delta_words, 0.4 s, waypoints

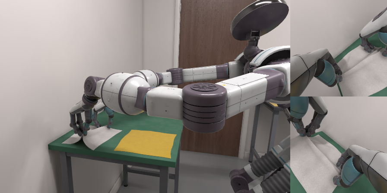R -233 388 1022, 2 100 -1, -100 2 8, 36, tips 22 29 154, 30 86 155, 6 86 154. L -291 349 840, 0 100 -1, 91 0 -41, 0, tips 21 -45 153, 28 -63 155, 6 -58 153. Base. Camera 413, 0 21 98, 100 0 0

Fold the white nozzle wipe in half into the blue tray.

R right 0 tipaway 0 close 9t500508499i500493498m500497500 L right 0t503477492i501516493m501506497 B500500500
